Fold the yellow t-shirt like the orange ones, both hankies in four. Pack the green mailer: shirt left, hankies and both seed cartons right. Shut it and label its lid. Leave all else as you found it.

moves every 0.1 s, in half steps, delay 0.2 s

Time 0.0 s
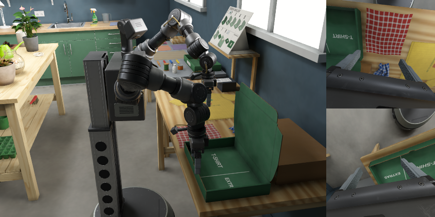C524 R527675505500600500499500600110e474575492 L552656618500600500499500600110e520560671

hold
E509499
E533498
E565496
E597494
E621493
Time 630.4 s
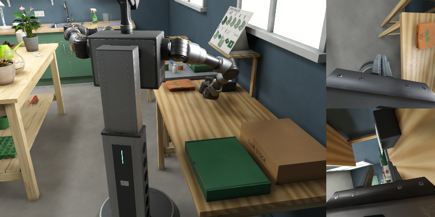C524 R586687779537511592497599489041e590635684 L425661785524593527596480482003e350587755

R518512517500504500500
R508506509
hold
hold
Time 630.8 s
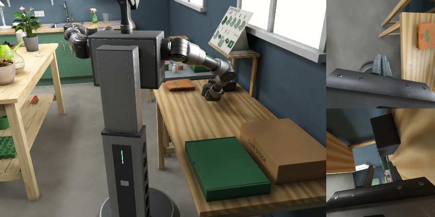C524 R592691783540509591497600492041e588637685 L425661785524593527596480482003e350587755

R501500506502500500500
R505500513504500499496
R506500521504500499500
R508502527505500497493
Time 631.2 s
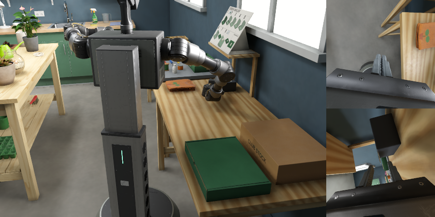C524 R592691784540508591497600493041e587638686 L425661785524593527596480482003e350587755

R506502529505500497500
R508502529505500497497
R510500529
R510500529504500499496
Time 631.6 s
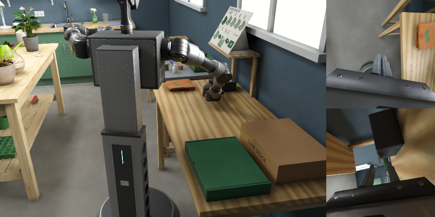C524 R594691790540504591499600497031e583641689 L425661785524593527596480482003e350587755

R510498529504502499500
R509500527e480506520
R511500522502500500500e485502517
R508498517
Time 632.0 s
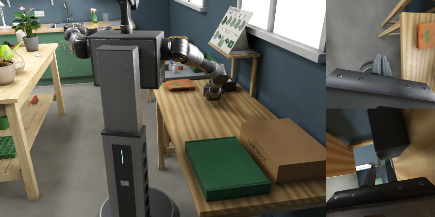C524 R596691796541501591499600499027e578643693 L425661785524593527596480482003e350587755

hold
R500500502500500500497
hold
hold
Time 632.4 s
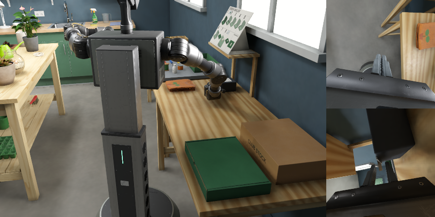C524 R597691798540500591500600500027e577643694 L425661785524593527596480482003e350587755

hold
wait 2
R500496500500500500492
R500496500500500500486
hold
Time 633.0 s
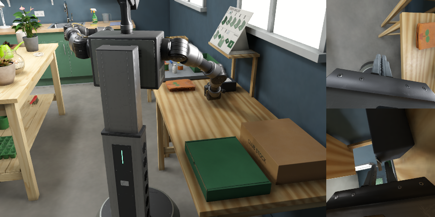C524 R597691798540500591500600500024e577643694 L425661785524593527596480482003e350587755

hold
R500500500500500500491
hold
hold
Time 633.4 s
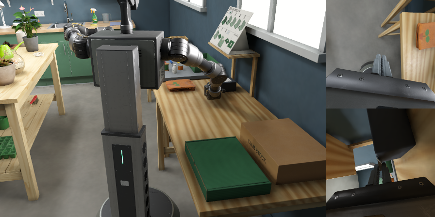C524 R597691798540500591500600500002e577643694 L425661785524593527596480482003e350587755

hold
hold
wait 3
R498498498
R496496499
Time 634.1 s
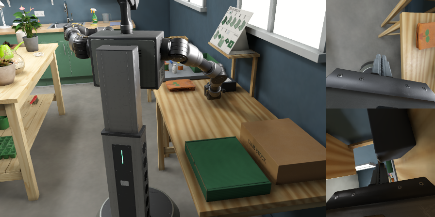C524 R597690798540500591500600500000e577643694 L425661785524593527596480482003e350587755

R494494499
R489492498
R487490497
R491490498
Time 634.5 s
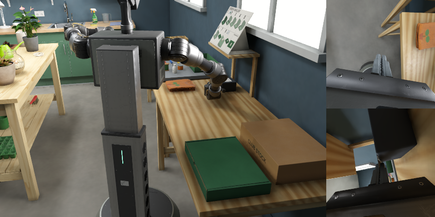C524 R596690798540500591500600500000e578642694 L425661785524593527596480482003e350587755

R496492499
R498494500
hold
hold
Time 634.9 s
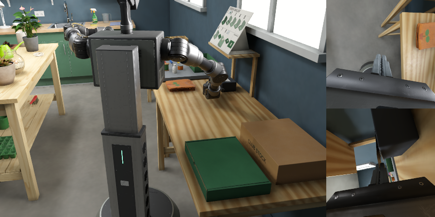C524 R594688798540501591500600500000e579641694 L425661785524593527596480482003e350587755

hold
R494490499
R489482496
R484470493
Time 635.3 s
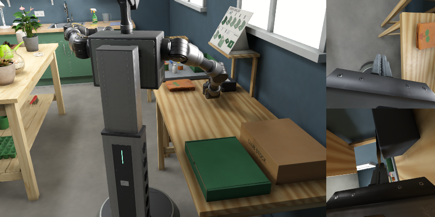C524 R594688798540500591500600500000e579641694 L425661785524593527596480482003e350587755

R478462492
R469450490
R461446488500498500500
R449452482498492500500e522464498
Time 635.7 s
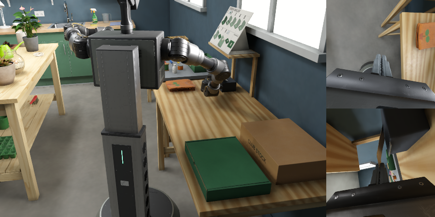C524 R589680796541501591500600500000e583636693 L425661785524593527596480482003e350587755

R441462479498484502500e522466496
R436470476497480505500
R432476475497480505500
R432478475496480503500
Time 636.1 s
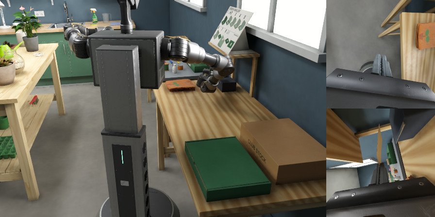C524 R580672793534502594498600498000e587630692 L425661785524593527596480482003e350587755

R430480475496480503500
R430480475497480505500e511482496
R428482476497478505500e508484498
R428484478497478505500e508484498
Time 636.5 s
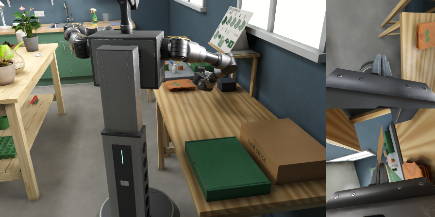C524 R563667787519507598496600494000e591626689 L425661785524593527596480482003e350587755

R429486480497476505500e508494490
R427490480495474505500e513494483
R429492482495472505500
R427492482495470505500
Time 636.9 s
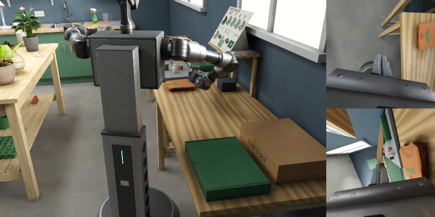C524 R550664783504509599494599491000e592624689 L425661785524593527596480482003e350587755

R425496483493470506500
R425498485493470506500
R425496485495470507500
R425496483495470507500e499480515
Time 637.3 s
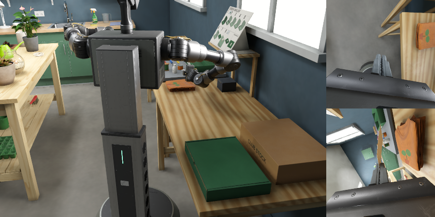C524 R533663779481514597492598484000e594621688 L425661785524593527596480482003e350587755

R425498483493470506500e498486511
R425498483493470506500e499496504
R425500481493470506500
R425498481495474505500
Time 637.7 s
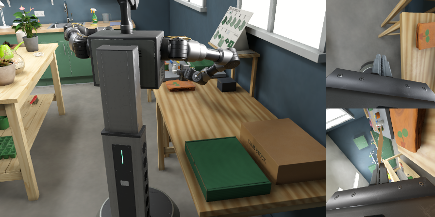C524 R518663776461516591492597479000e594619690 L425661785524593527596480482003e350587755

R425498481497478505500
R425500481497480505500
R424500479495480505500e478500531
R424500479495480503500e474500534
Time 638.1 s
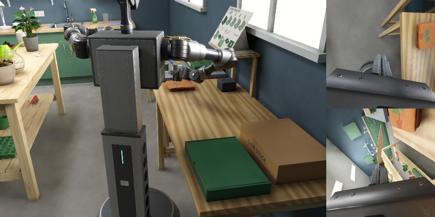C524 R502662771446517582492596475000e591620694 L425661785524593527596480482003e350587755

R424500479496480503500e472502534
R426502478496482503500e472506532
R426502478496482503500e470506533
R426502478497480505500e468506533
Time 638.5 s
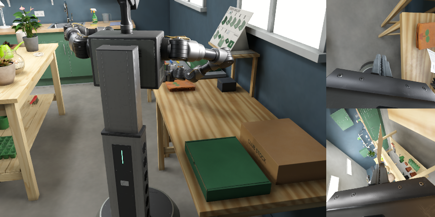C524 R488663768436518575493595471000e587620699 L425661785524593527596480482003e350587755

R426502478497480505500
R437502480496484503500
R447500482496488503500
R460500486496490503500
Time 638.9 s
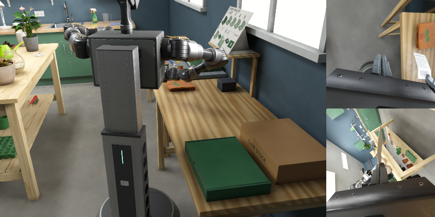C524 R472663763425518564495594468000e579622707 L425661785524593527596480482003e350587755

R472500491498492500500
R485500497
R495500497500498500500
R500500498
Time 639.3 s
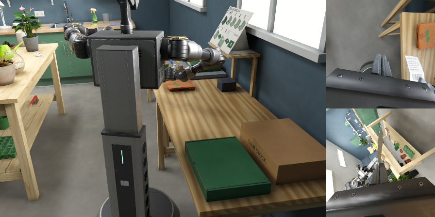C524 R465663761422518560496594466000e575622710 L425661785524593527596480482003e350587755

hold
hold
B498500500
B492500500
B483500500
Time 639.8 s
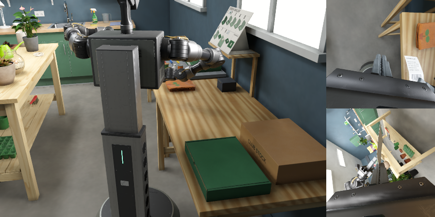C524 R465663761422518559496594466000e575623709 L425661785524593527596480482003e350587754

B474500500
B466500500
B458500500
B451500500
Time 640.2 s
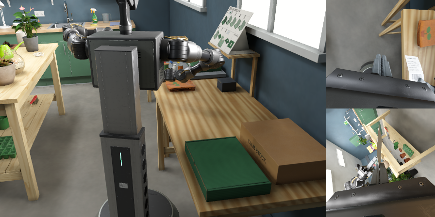C524 R464664755422518559496594466000e574623703 L424662779524593527596480483003e348587748

B445500500
B441500500
B437500500
B433500500
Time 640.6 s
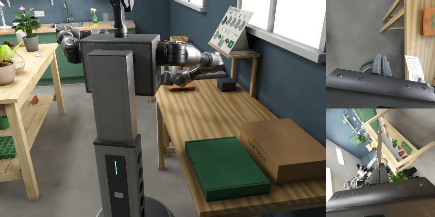C524 R459663730422518559496594466000e568623676 L419661755524593527596480482003e343587721

B432500501
B432500501
B432500500
B434500500
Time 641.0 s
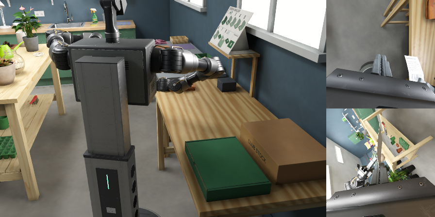C524 R453663701422518559496594466000e562623647 L413661725524593528596480483003e337587691

B437500500
B441500500
B446500500
B453500500
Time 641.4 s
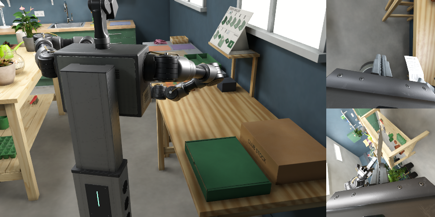C524 R447663673422518559496594466000e557623619 L407661697524593528596480483003e331587664

B460500500
B467500500
B476500500
B485500500
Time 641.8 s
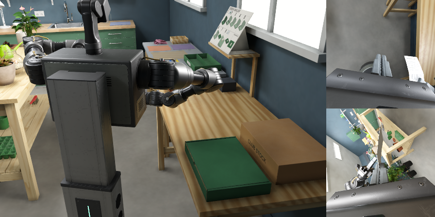C524 R443663653422518559496594466000e553623601 L403661677524593528596480483003e327587646

hold
B499500497
B500500490
B500500481
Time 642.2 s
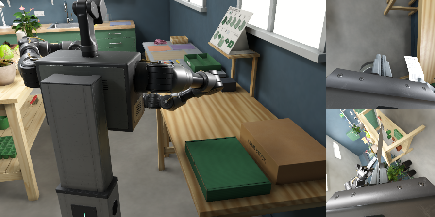C524 R442663648422518559496594466000e553623597 L402661672524593528596480483003e327587642

B501500473
R503498497 L503498497 B500500466
B500500458
L502500501 B500500452
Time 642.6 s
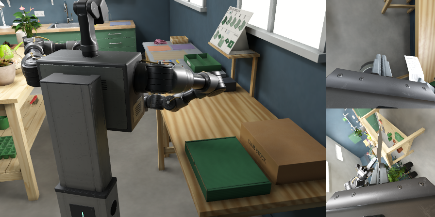C524 R450663647426518564494594466000e558623587 L411661673526593526595480476003e336587649

R502500499 B500500445
B500500441
L503498497 B500500436
R501500497500502500500 B500500429
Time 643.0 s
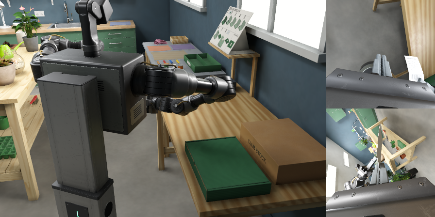C524 R469663642436518575489594467000e566622564 L435661674530593521590480462003e358587662

B500500425
L502500499 B500500424
R500498500 B500500422
B500500418
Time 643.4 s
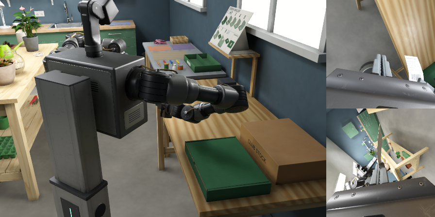C524 R493663629455518587482594471000e571623532 L467661668534593514580480443003e390587674

B500500418
B500500418
B500500419
B500500420
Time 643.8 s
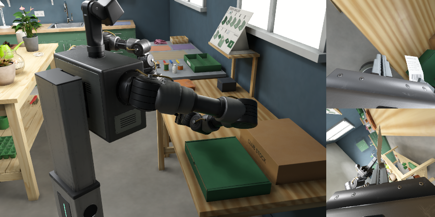C524 R514663612475518595476594475000e570623504 L497661656536593507566480427003e419587678

B500500423
B500500425
B500500430
B500500434
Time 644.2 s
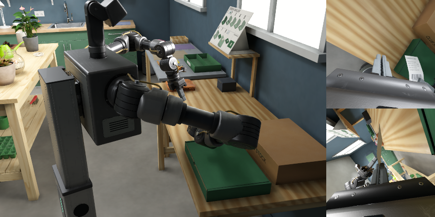C524 R535663585502518598470594483000e557623462 L530661631536593497543480412003e465587673

B500500439
B500500444
B500500451
L498500502 B500500458
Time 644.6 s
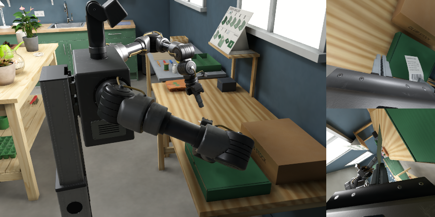C524 R544663562521518596467594489000e543623438 L549661609535593490525480405003e492587663

B500500465
B500500473
R499500504 L499500504 B500500480
B500500488
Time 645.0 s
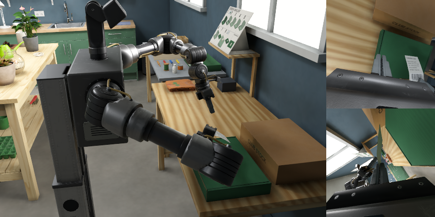C524 R548663549532518593466594493000e534623428 L557661594534593486514480403003e505587656

R498500504500498500500
L498500502
hold
hold
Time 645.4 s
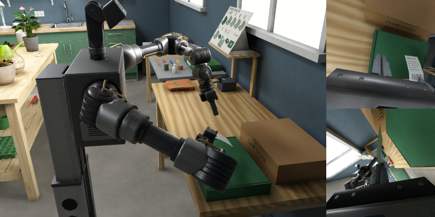C524 R548663544535518592466594494000e530623424 L560661589533593484510480403003e510587653

L500498500
hold
hold
R500500500 L500500500
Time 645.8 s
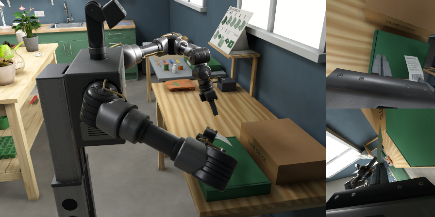C524 R548663544535518592466594494000e530623424 L560661590533593484511480403003e509587653

R502504498 L502502496
R504508496500500502500 L503506490498500502500
R509514495 L506510482498500504500
R512518495500502504500 L510512477497502506500
R515524493500502504500 L513516471497502508500
